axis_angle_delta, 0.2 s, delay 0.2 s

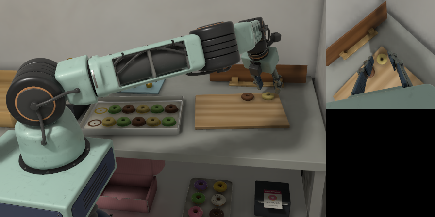R 676 -423 61, 49 -19 -85, -37 -93 -1, 52. Camera -559 -437 664, 83 27 -49, 26 -96 -8

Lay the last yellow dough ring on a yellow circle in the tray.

position: 0.1 0.0 -0.2; rotation: -0.45 -0.46 0.77 0.4
